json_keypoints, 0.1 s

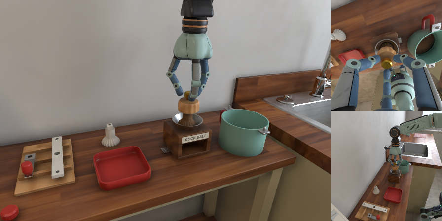R 462 -53 168, -2 1 -100, -79 -61 1, 35, tips 0 -25 146, 23 13 147, -22 13 146. Base. Camera -8 287 381, 79 -45 -42, -49 -87 3
{"arm": {"points": [463.5, -54.0, 288.3, 483.3, -36.2, 168.1, 439.8, -70.2, 168.6], "thumb": [0.0, -25.3, 146.4], "index": [22.6, 12.6, 147.0], "middle": [-22.1, 13.0, 146.0]}, "base": [0.0, 0.0, 0.000]}

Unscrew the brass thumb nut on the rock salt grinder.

{"arm": {"points": [462.8, -54.6, 288.3, 488.7, -48.4, 168.0, 434.2, -57.5, 168.5], "thumb": [0.0, -25.8, 146.4], "index": [22.5, 12.6, 147.0], "middle": [-22.7, 13.5, 146.1]}, "base": [-0.1, 0.0, 0.000]}
